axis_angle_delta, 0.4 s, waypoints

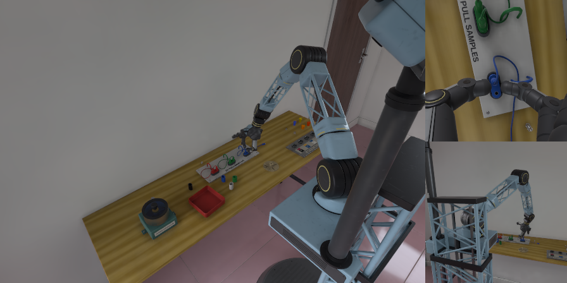R 725 -200 63, 15 30 -94, 97 -24 8, 14, tips 0 -20 158, 30 123 159, 0 17 160, -30 123 159. Base. Camera -171 717 1051, 65 -48 -59, -62 -79 -5

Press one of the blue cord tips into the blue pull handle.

position: 0.0 0.0 0.3; rotation: -0.95 0.27 0.14 17.9; gripper: 1.4; thumb: 0.0 -0.1 0.0; index: 0.0 0.2 -0.2; middle: 0.0 0.0 0.0; ring: 0.0 0.3 -0.2
base: 0.0 0.0 0.0
